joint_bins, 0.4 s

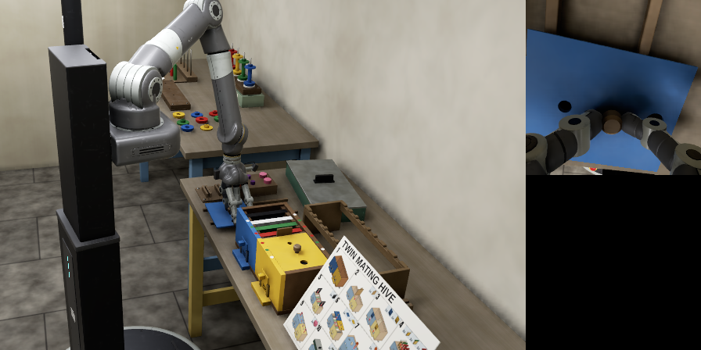R joints -37 63 -20 122 94 18 16, 424 91 46, 0 -5 -100, -4 -100 5, 15, tips 0 -22 175, 30 105 171, 0 16 178, -30 105 171. Torso joints 931. Base. Camera -470 -1529 1083, 48 76 -44, 86 -50 6

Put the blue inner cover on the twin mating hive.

125 100 123 144 89 124 121 0 128 128 128 128 126 129 128 128 128 128 126 129 128 128 128 128
